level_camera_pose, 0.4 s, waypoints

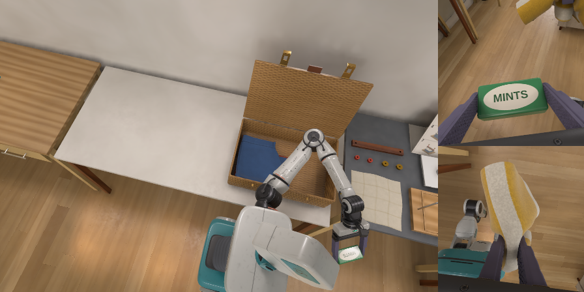R 465 1147 -158, -27 96 7, -26 0 -97, 20. L 573 1184 80, 15 75 -64, -97 0 -23, 109. Base. Camera 1412, 3 90 44, 100 -3 0
R616787211473596507474500403020 L643796270515575436403500477109 B500500500

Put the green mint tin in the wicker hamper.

R616787211473596507474500403018 L643796270515575436403500477105 B535500500
